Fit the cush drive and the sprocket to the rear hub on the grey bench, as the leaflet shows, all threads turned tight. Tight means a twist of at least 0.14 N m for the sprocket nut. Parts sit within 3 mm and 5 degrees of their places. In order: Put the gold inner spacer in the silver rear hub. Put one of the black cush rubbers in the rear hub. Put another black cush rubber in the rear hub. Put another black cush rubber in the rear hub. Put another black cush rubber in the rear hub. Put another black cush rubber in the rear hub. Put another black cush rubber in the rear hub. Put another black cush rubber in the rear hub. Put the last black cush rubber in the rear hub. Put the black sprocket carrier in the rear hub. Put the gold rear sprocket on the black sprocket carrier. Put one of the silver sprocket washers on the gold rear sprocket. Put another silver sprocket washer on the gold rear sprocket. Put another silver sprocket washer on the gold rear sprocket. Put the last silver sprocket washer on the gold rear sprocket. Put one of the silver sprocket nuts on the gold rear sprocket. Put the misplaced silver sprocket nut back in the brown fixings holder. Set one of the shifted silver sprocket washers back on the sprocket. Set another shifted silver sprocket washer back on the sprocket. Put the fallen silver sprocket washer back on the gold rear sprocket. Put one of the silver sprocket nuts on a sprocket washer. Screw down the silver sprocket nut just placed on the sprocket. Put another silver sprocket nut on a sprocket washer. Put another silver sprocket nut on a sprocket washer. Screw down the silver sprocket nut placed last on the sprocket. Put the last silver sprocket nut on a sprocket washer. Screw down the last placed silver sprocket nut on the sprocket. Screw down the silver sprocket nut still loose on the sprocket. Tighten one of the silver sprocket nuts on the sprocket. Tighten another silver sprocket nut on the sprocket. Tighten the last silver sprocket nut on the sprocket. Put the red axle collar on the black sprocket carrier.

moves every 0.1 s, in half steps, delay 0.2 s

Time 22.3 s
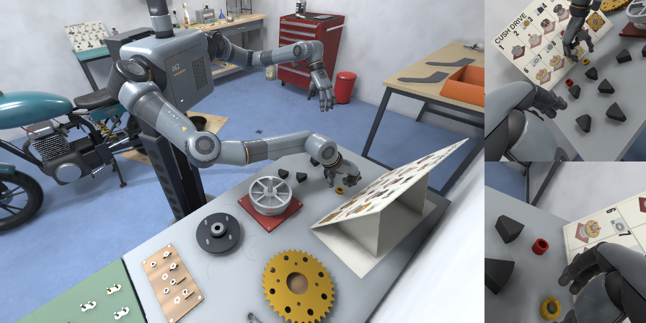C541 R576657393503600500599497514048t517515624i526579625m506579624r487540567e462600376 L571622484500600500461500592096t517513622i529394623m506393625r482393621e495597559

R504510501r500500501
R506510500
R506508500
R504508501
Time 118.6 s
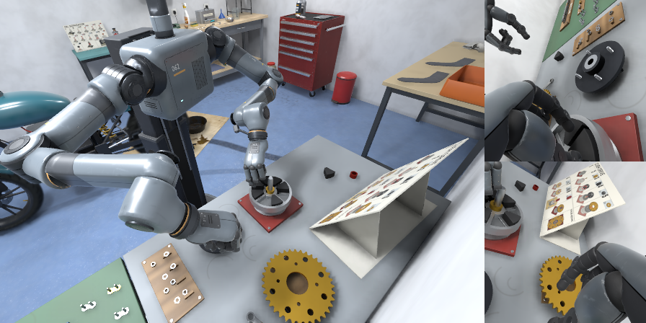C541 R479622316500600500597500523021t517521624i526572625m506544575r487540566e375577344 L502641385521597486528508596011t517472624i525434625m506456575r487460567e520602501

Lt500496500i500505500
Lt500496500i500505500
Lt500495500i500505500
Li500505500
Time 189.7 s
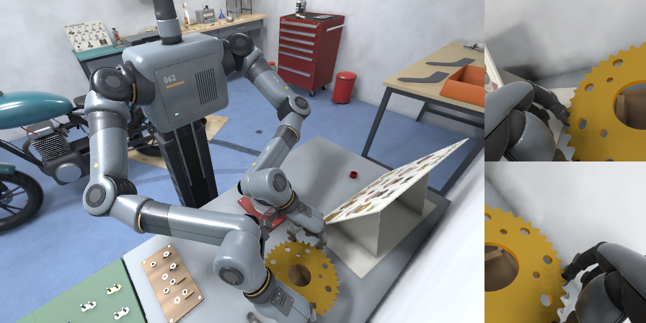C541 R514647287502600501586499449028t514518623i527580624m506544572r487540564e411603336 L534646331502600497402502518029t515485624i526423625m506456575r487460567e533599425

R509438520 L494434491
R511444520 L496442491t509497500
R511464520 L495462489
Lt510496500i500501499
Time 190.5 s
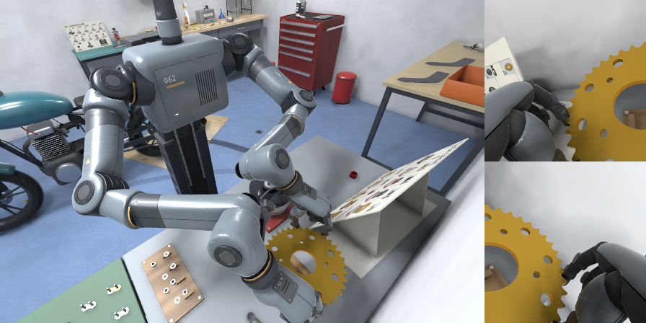C541 R515632287502600501586499449028t514518623i527580624m506544572r487540564e410597332 L534631331502600497402502518029t516485624i526423625m506456575r487460567e537594423

B476500485
B462501475
R497486528 B456501471
L478484502t511495500 B459501474
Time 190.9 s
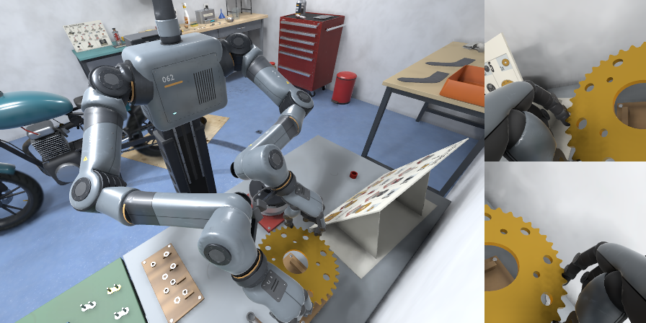C541 R507633288501600501584500446028t514518623i527580624m506544572r487540564e405597336 L528632332501600498402501521029t516485624i526423625m506456575r487460567e533594425

B470500483
R521500515 L501498487t511495499 B486500495
L512510476 B495500511
B493500528
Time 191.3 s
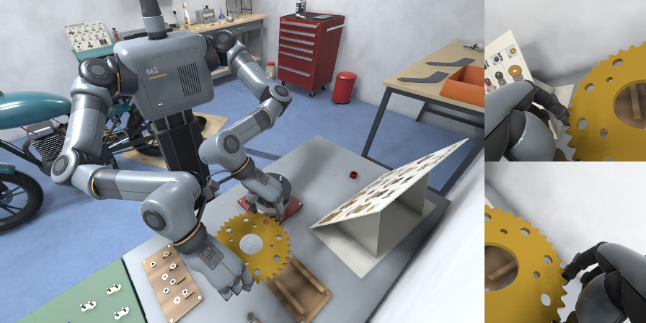C541 R483630299503600500580497440028t514518623i527580624m506544572r487540564e385597353 L506629342502600496404503528029t516485624i526423625m506456575r487460567e520594431

R519500516 L499498488 B485499545
B479499558
R500478546 L482480517501494498500t511495500 B477499564
R497484544494498500500 B477499563
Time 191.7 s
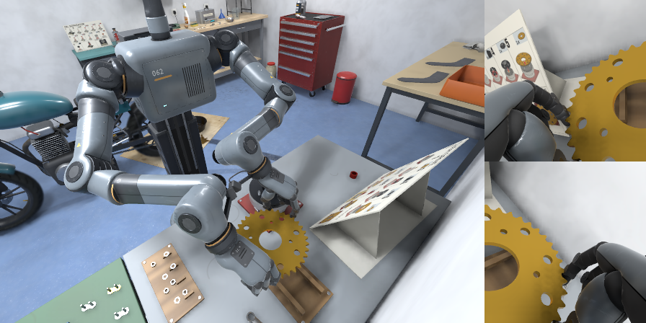C541 R500634305502600502586500448028t514518623i527580624m506544572r487540564e391597353 L519632349501600499402501519028t516484623i526423625m506456575r487460567e520594441

Lt511495500 B478499558
Li500503500 B483499545
R517512502 B489500529
R519514501 L510510468
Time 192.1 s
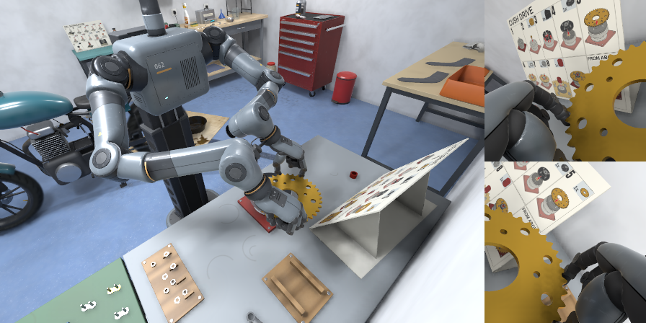C541 R519629338503600500594498466028t514518623i527580624m506544572r487540564e409597359 L529629385502600497400502499028t516484623i526423625m506456575r487460567e516594474

R509504510 L500502477
L491492488504496499500
R498490525 Lt512494500
hold
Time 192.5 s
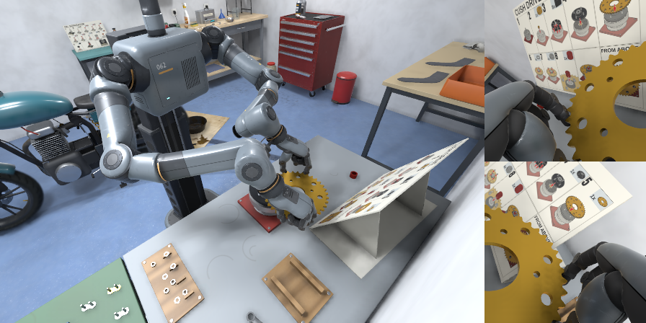C541 R523632337501600502595499468028t514518623i527580624m506544572r487540564e411597360 L532631384501600498400501497028t516485624i526423625m506456575r487460567e515594476

L499496488i500502499
hold
hold
hold
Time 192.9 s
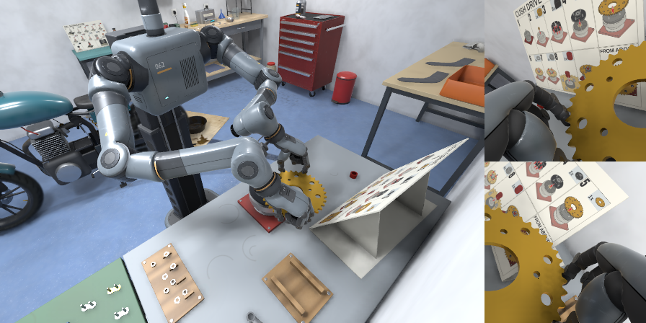C541 R522632337502600501595499468028t514518623i527580624m506544572r487540564e410597360 L531631385502600498400502498028t517484624i526423625m506456575r487460567e515594475

R502492524496500499500 L494490491i500503500
R499486527496504499500 L498484492504500499500
R494480531496508499500 L500478494504504499500
R484482535496516499500 L501480496504512499500t512494499
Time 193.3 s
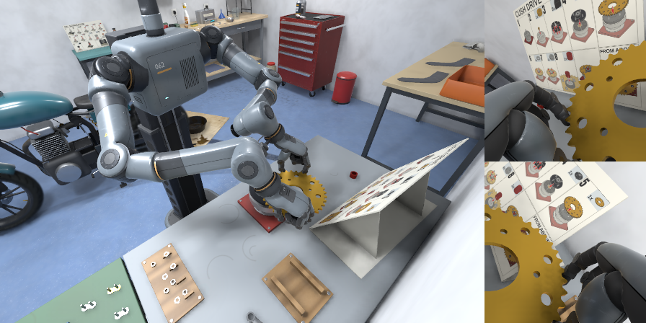C541 R521631338502600501594498467027t514518623i527581624m506544572r487540564e410597360 L531630385502600498400502498028t517484624i526423625m506456575r487460567e515594475

R478488541498522499500 L500484500504516499500
R475492546498522499500 L498488501504518499500
R475494546496522501500 L500492500504520499500t511494499
R477496545496524501500 L499494498504522499500
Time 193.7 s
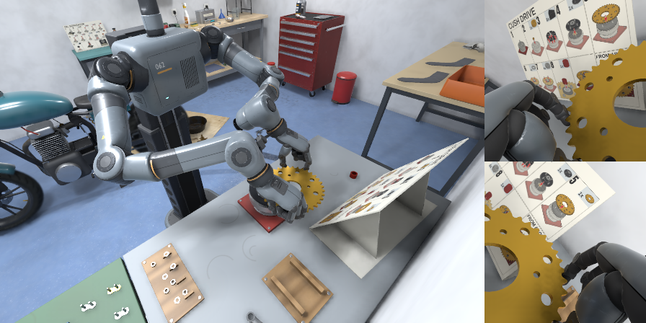C541 R517629341502600501589499454027t513518623i527581624m506544572r487540564e406599360 L532627387502600498401502511028t517484624i526423625m506456575r487460567e517593480

R477498547496524499500 L499496496504520499500
R475500548498524499500 L497496495504520499500t511495499
R478498549498524499500 L495494495504520501500i500504500
R480496549496522501500 L492494494504520501500
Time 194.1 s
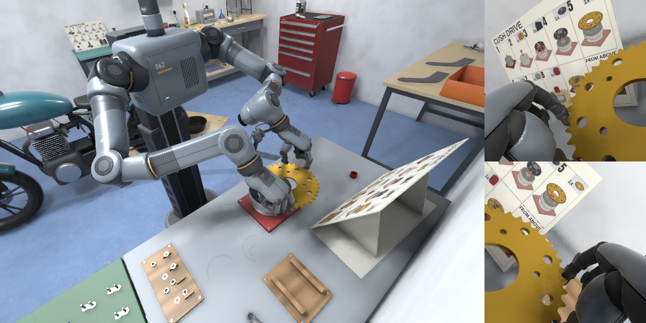C541 R510629346502600501578499438027t513518623i527581624m506544572r487540564e402603361 L534627389502600497405503530028t517484623i526423625m506456575r487460567e520592487

R480498551496522501500 L492494494504520499500
R480500551496524499500 L492496492504520499500e508482500
R480500551496524499500 L489496490504522501500e508484500
R482498550496524499500 L487494491506522500500
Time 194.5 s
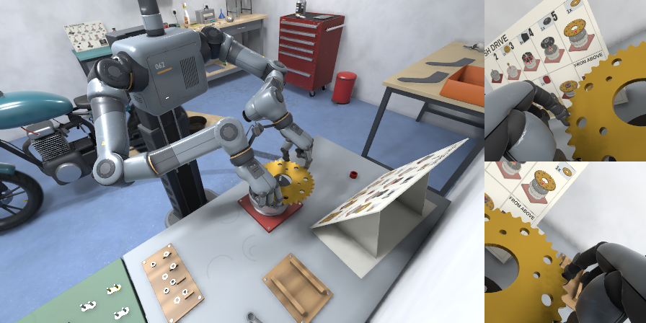C541 R504629353502600501565500424027t513518623i527581624m506544572r487540564e400607364 L535627390502600497412503548028t517484623i526423625m506456575r487460567e522591493

R482498550496522501500 L485496491504520501500t511495500
R484496550494522502500e514510515 L485496490504520499500t510495500
R485498552494522500500e517510516 L484496488504520499500
R487498551496524499500e519512518 L480496489504520501500
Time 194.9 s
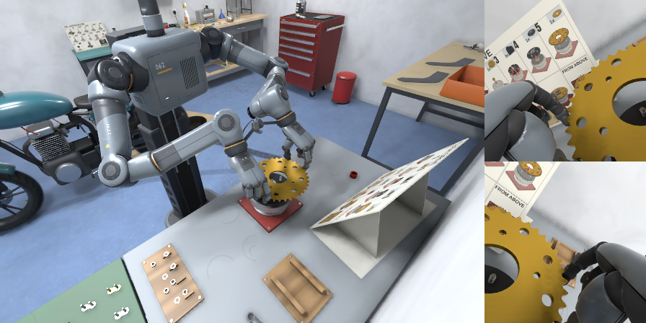C541 R497629360502600502549500413027t512518623i527581624m506544572r487540564e399611368 L536628391502600498423503564028t517484623i526423625m506456575r487460567e524589498

R489502551496522501500 L480500489506520500500
R491508546494520502500 L478506487506518500500
R495514543494516502500 L478512487504514499500
R500522533494510502500 L476520488504508499500
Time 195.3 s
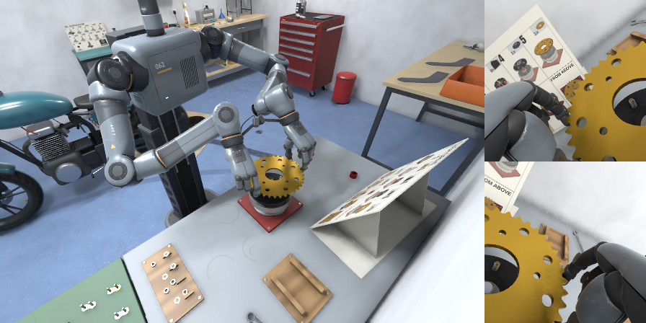C541 R492630367502600502532501405027t512518623i527581624m506544572r487540564e400614371 L536628391502600497437503577028t517484623i526423625m506456575r487460567e525588502

R506528523 L476528488
R508530516 L478530487504498501500t509494500
R512528513 L478528487
R512518513 L478516487
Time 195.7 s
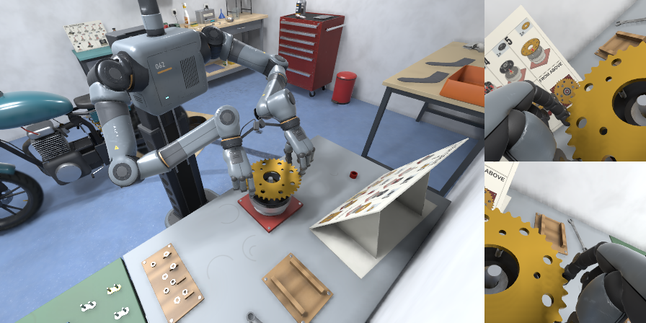C541 R490637371502600501524501403028t512518623i527581624m506544572r487540564e399618375 L535635391502600497443503582028t517484624i526423625m506456575r487460567e524590503

hold
hold
Li500505499
hold
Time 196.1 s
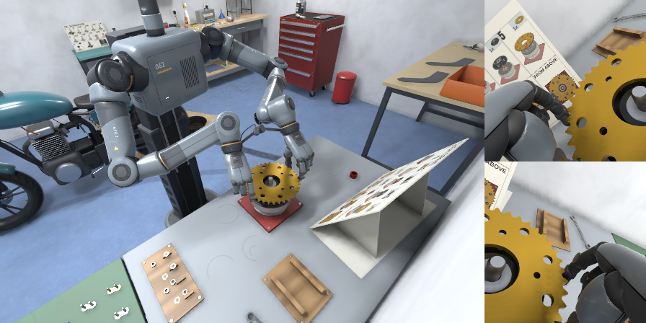C541 R490639371502600502524501403028t512518623i527581624m506544572r487540564e398618375 L535638391502600497443503582028t517484624i526423625m506456575r487460567e524591503

R508500514494498502500 L476500486504498499500
R504504515494500502500 L473502484
R506502515 L474502486504498499500
R510498514494498502500
Lt508494500
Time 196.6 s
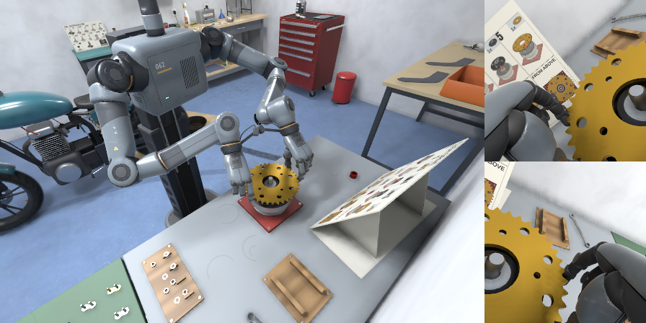C541 R489640371503600502522501403028t512518623i527581624m506544572r487540564e398619376 L535638390502600497444503583028t517484624i526424625m506456575r487460567e524591503

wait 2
L478496487
R514498513 Lt508495499
L478498487
R512500513 L478498487
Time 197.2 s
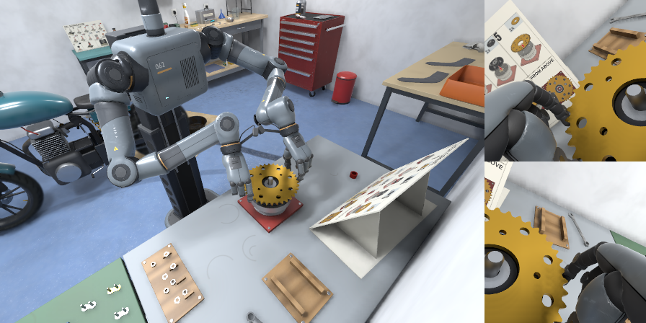C541 R489641371503600501522501402028t512518623i527580624m506544572r487540564e397619376 L535639390502600497445503583028t517484624i526423625m506456575r487460567e524591503

R512502513 L478500487
R512502513 L478502487
R512504513 L478504487
R514506513 L479506489
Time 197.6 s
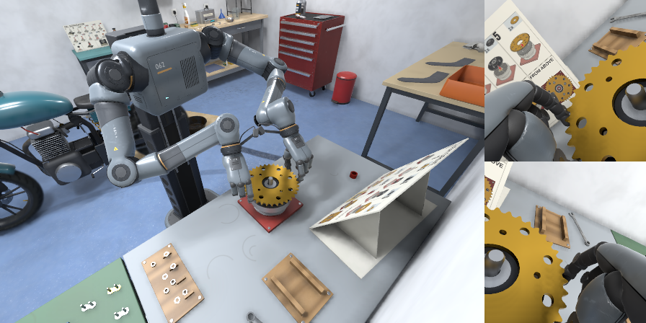C541 R489642371503600502522501402028t512518623i527580624m506544572r487540564e397619376 L535640390502600497445504583028t517484623i526424625m506456575r487460567e523592503

R514508513 L479508489
R512508513 L478508487
R512508513 L476506488
R514506513 L477506490t508494500
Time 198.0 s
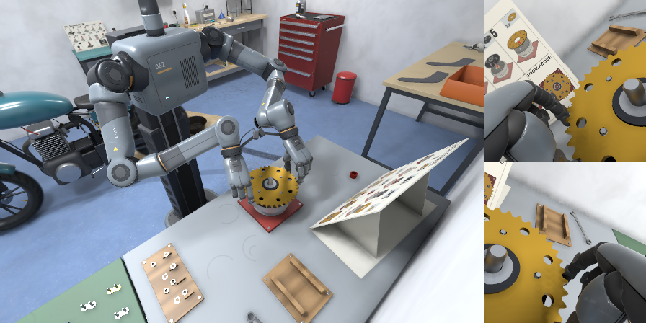C541 R489644371503600502522501402028t512518623i527580624m506544572r487540564e397619376 L535642390502600497445504583028t517484623i526424625m506456575r487460567e523593503

R514504513 L479504489
L478500487504496501500i499504500
hold
R512496513
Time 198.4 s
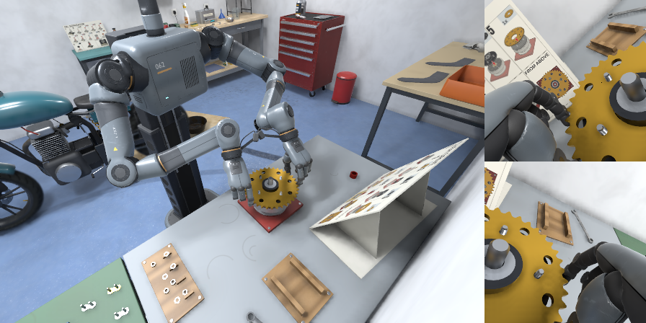C541 R489646371503600502522501402028t512518623i527580624m506544572r487540564e396620377 L535644390502600497445503583028t517484624i526423625m506456575r487460567e523593503

Rm500500499
R505496511 L483494492t508501500i500498500
R496496507t505497501i500498501m500500501r500500501 L495496497t509502500
R488496501t504494501i500501501m500500503r500500503e491494490 L509494502t509503500i501497500
R480496495t503493501m500500504e484494488 L519488508t508503500i501497500
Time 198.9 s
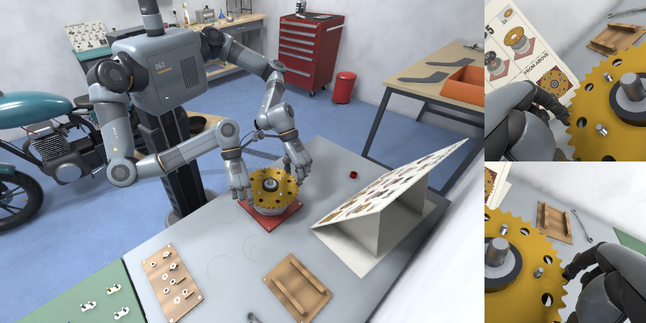C541 R489646371503600501522501402028t513518623i527580624m506544571r487540564e396620377 L535644390502600498445503583029t517484624i526422625m506456575r487460567e523593503

R480484493t502494500i500502500e485494491 L520470513t504503500i500497500e512476507
R484466494m500500501e496494493 L515446519502500499500t498502500
R491446498t500499500i500501500e508490490 L517442539502504499500t493502500
R496434499 L525460570502510499500t493501500
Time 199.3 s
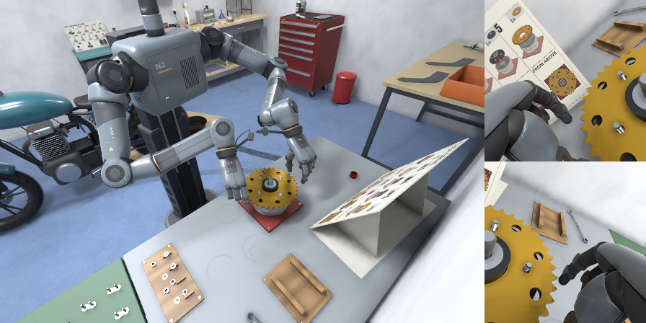C541 R485643370502600499523499403035t517511624i527582625m506544575r487540566e393619375 L538639392502600499444502583034t525488624i527419625m506456575r487460567e524591503

R500436500 L532474591501514502500t494501500
R503446503e519454454 L534482598501514502500
R501468502e507434434 L534484598501516502500
R497488497e500458461 L531486595501516502500
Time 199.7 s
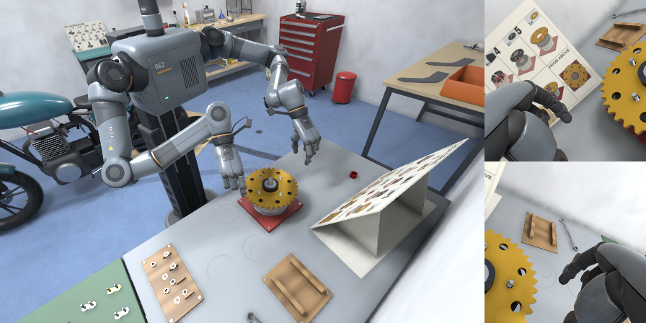C541 R484629370502600499523499403036t517511624i527582625m506544575r487540567e396613369 L545630411502600499452502588036t517490624i527418625m506456575r487460567e526580523

L531486595501514502500
L533484595502514501500
L534486597502516501500
L534486598501516502500
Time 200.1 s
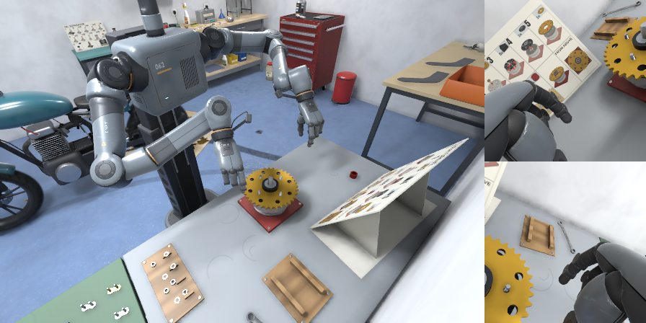C541 R484627370502600499523499403036t517511624i527582625m506544575r487540567e396608364 L551628429501600499461501592036t517490624i527418625m506456575r487460567e522571537

L534484598501514502500
L534486597501514502500
L531486587501514502500
L527488578502512501500
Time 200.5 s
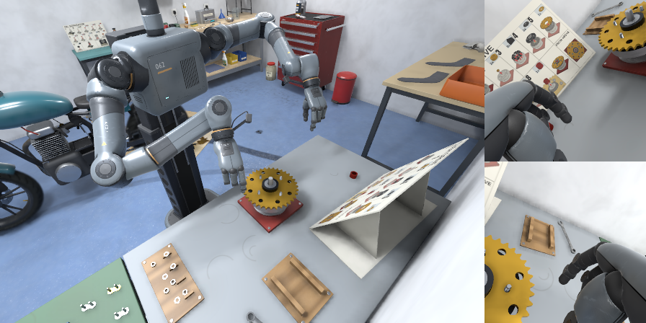C541 R484627370502600499523499403036t517511624i527582625m506544575r487540567e396608364 L558624450501600499472501596036t517490624i527418625m506456575r487460567e515556551

L518492553502508501500
L508496523500504500500
hold
hold
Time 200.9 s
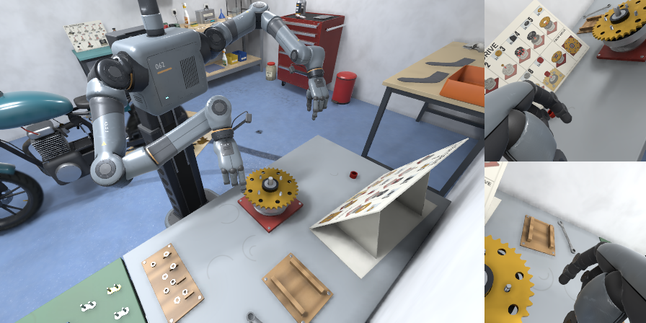C541 R484627370502600499523499403036t517511624i527582625m506544575r487540567e396608364 L563622464500600500480500598036t517490624i527418625m506456575r487460567e509547556

hold
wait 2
Rt500497500i500504500
Rt500489501i501512501
Rt500482499i502519499
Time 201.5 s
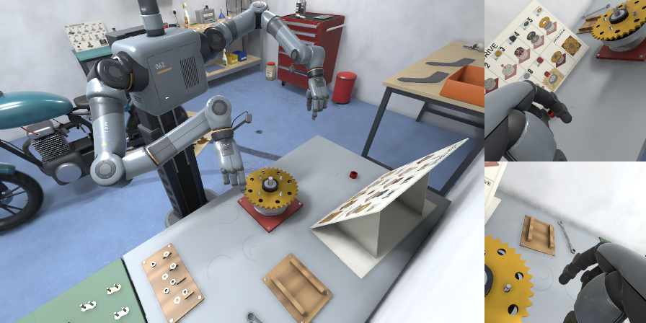C541 R484627370502600499523499403036t517511624i527582625m506544575r487540567e396608365 L563622464500600500480500598036t517490624i527418625m506456575r487460567e509546556

Rt500480498i502518498
hold
hold
hold
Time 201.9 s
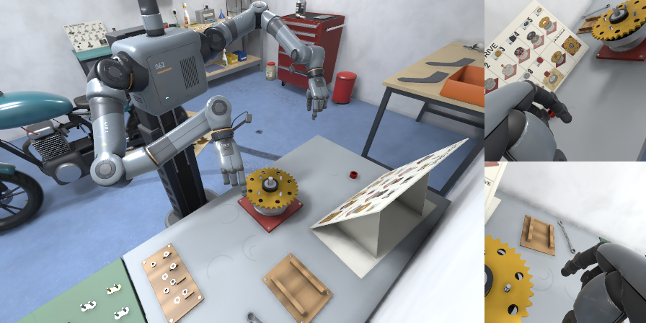C541 R484627370502600499523499403065t517492623i529602625m506544575r487540567e396608365 L563622464500600500480500598036t517490624i527418625m506456575r487460567e509546556

Ri500501500
R498496499t500503501i499493501
R495478495500496500500t500508501i499487501
R489466489500488500500t500511502 L500500500
R478478479500478500500t500511501i499492499
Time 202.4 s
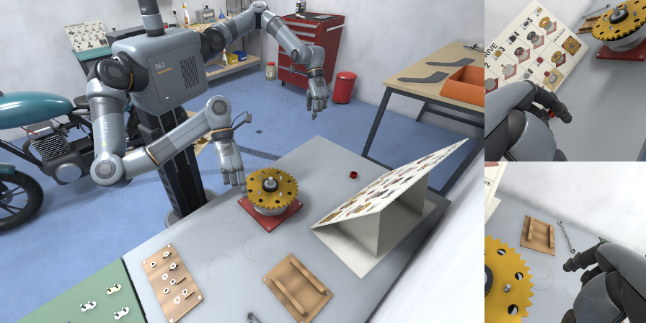C541 R484627370502600499523499403070t517488622i529604624m506544575r487540567e396608364 L563622464500600500480500598036t517490624i527418625m506456575r487460567e509546556

R469498469500468500500t500510497i499493493
R464512464500462500500t500510492i499489486
R464520464500462500500t500511487i499488485
R464526464500464500500t500512486i499490489
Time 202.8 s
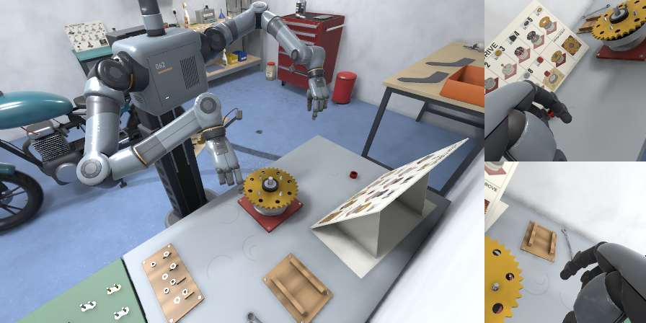C541 R480623365502600499538499408049t517501624i527589624m506544575r487540567e387605361 L563622464500600500480500598036t517490624i527418625m506456575r487460567e509546556

R464526464500462500500t500511491i499490496e409458499
R464524464498462501500t500511495i499490499e416452502
R464524464498464501500t500510499i499495500e425452505
R464526464500464500500t500510500i499495500
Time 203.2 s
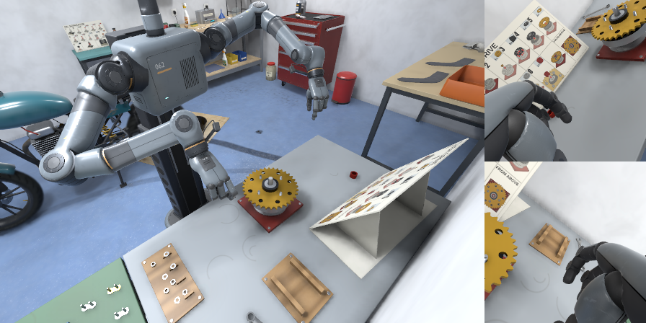C541 R472628357502600500563499423027t517516609i526574609m506544575r487540567e367598360 L563622464500600500480500598036t517490624i527418625m506456575r487460567e509547556

R466526464500462500500t500499500i500499500
R466526464500462500500i500498499m500500498r500500498
R466526464500464500500t501498500i500498500m500501500r500500501
R464526464500462500500t501503500m500500501r500500501
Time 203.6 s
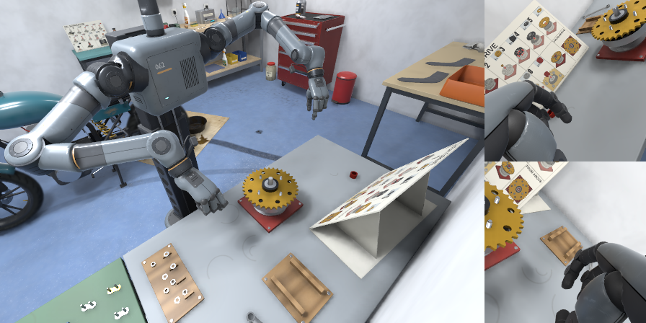C541 R464634349501600499583499444013t517526608i526567609m506544575r487540567e352587362 L563622464500600500480500598036t517490624i527418625m506456575r487460567e509547556

R464524464501462502500m500500501r500500501
R466524464501462502500
R466526464500462500500t500501499i500498499m500500498r500500498
R464526464500464500500t499502500i500499500m500500499r500500499
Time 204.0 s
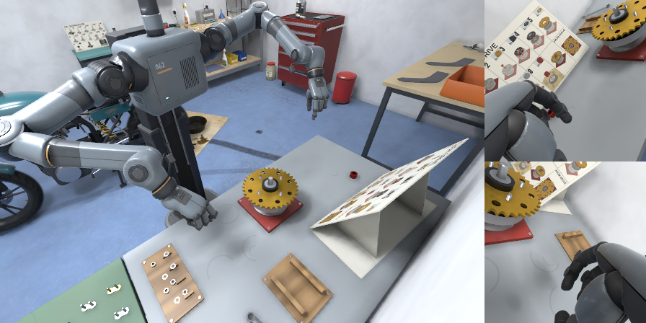C541 R456640342500600500595500469013t518525608i526565609m506544575r487540567e345574362 L563622464500600500480500598036t517490624i527418625m506456575r487460567e509547556

R463524462500464500500t500500499i500498499
R466524464500462500500t500501500i500499500m500500499r500500499
R464526466501462502500m500500501r500500501
R464526466501462502500t500501500i500501500
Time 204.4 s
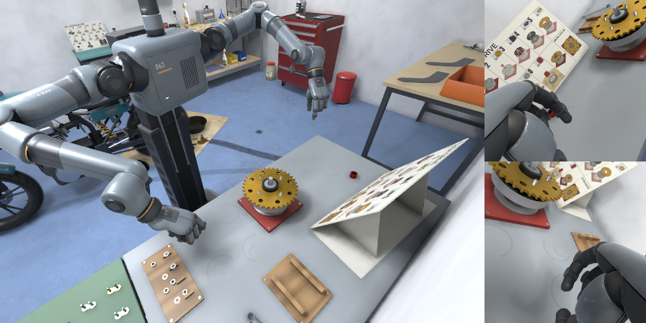C541 R447646332501600500600499500011t517527607i525564609m506544574r487540566e346565361 L563622464500600500480500598036t517490624i527418625m506456575r487460567e509547556

R466532466500462500500
R467548467500464500500
R472560472498470501500
R484558486499482502500
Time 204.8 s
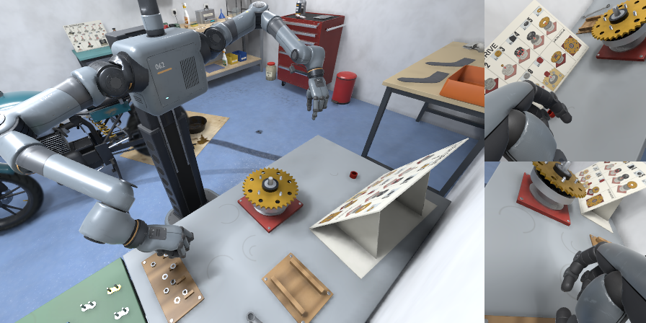C541 R440651326501600500597499525010t518527607i526564608m506544575r487540566e347572361 L563622464500600500480500598036t517490624i527418625m506456575r487460567e509547556

R495544495
R500524500
hold
hold
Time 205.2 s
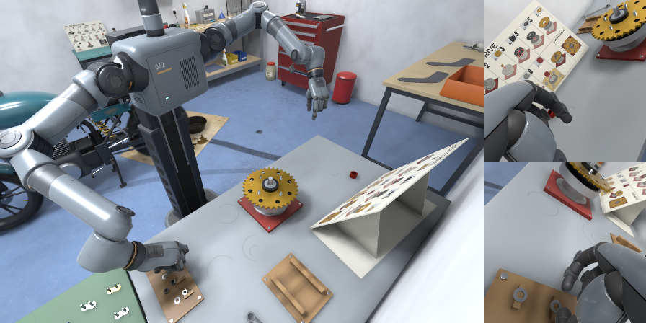C541 R436664322500600500592500539010t518528607i526564608m506544575r487540567e352583361 L563622464500600500480500598036t517490624i527418625m506456575r487460567e509547556

hold
hold
hold
hold
R498500499
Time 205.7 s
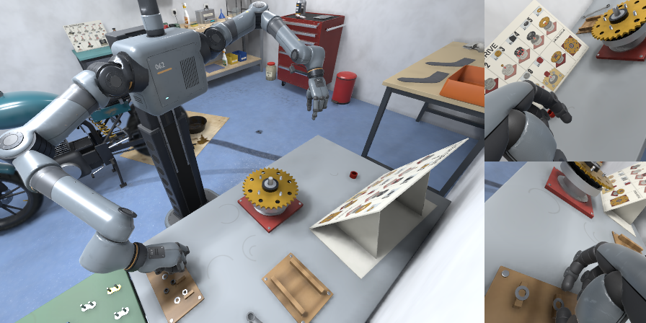C541 R437664322500600500592500539010t518528607i526564608m506544575r487540567e352583361 L563622464500600500480500598036t517490624i527418625m506456575r487460567e509547556

hold
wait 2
R502502501t500501500
R502506501i500499500m500500498r500500498
R502510501m500499500r500500501
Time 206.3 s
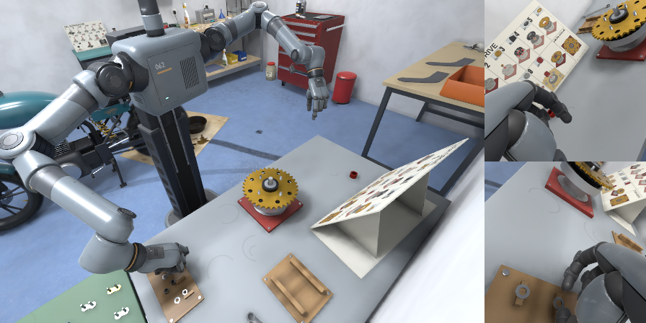C541 R436664321500600500592500539010t518528607i526564608m506544575r487540567e351583361 L563622464500600500480500598036t517490624i527418625m506456575r487460567e509547556

R500510500t500501500m500500499r500500499
R500508500m500500498r500500499
R500508500i500499500m500500501r500500501
R500508500m500500501r500500501
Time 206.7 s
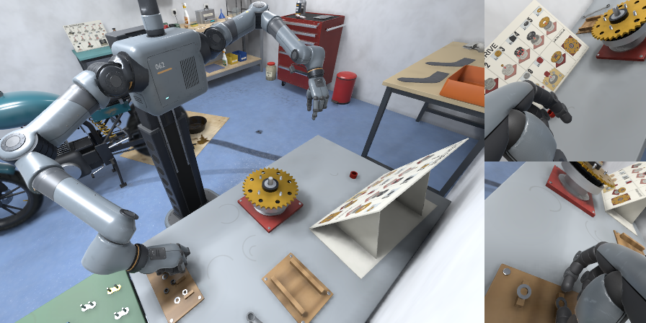C541 R437666322500600500592500539009t518528607i525563608m506544574r487540566e352585361 L563622464500600500480500598036t517490624i527418625m506456575r487460567e509547556

R500498500m500500499r500500499
hold
R500500500t500501500r500500497
Ri500499500m500500499
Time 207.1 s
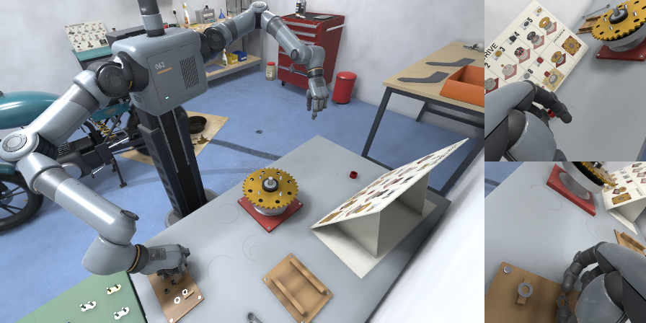C541 R437666322500600500592501539008t518529607i525563608m506544574r487540566e352585361 L563622464500600500480500598036t517490624i527418625m506456575r487460567e509547556

Rm500500499
hold
Rt500503499i500498499m500500499r500501499
Rt500503500i500496500m500500504r500500503
